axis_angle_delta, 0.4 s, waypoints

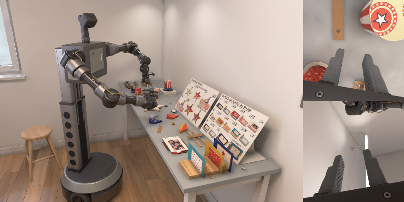R 541 50 249, -25 90 34, -91 -35 24, 32. L 409 497 86, 15 7 -99, 45 -89 0, 31. Base. Camera 931 -1560 731, -22 92 -34, 97 23 1

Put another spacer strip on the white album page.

right position: 0.1 -0.1 0.0; rotation: 0.87 0.50 0.01 0.1
left position: -0.3 3.6 -3.7; rotation: 0.12 -0.18 0.98 11.3
base: 0.0 0.0 0.0
